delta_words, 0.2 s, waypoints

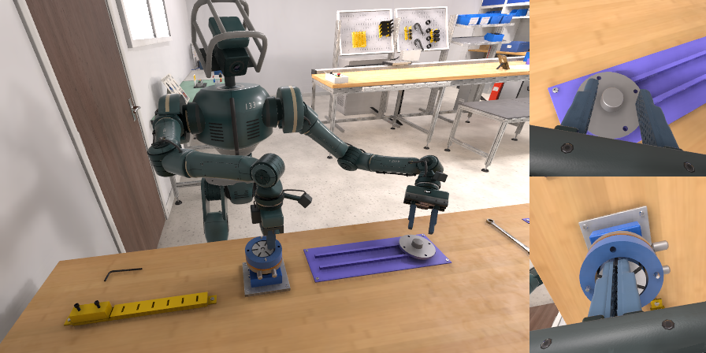R -4 479 515, 0 100 0, 14 0 -99, 3. L 437 527 610, -38 56 -73, -89 1 46, 42. Base. Camera 604, -2 48 87, 100 4 0

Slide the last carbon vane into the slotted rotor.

R down 5 close 3 L right 0 tipaway 0
